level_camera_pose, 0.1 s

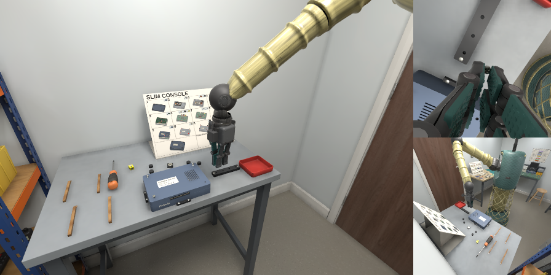R 52 381 583, 0 100 0, 61 0 -79, 7. Base. Camera 472, 0 44 90, 100 -1 0
R513595396500600500561500421007 B500500500

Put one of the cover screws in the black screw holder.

R522599406501600500552500415006
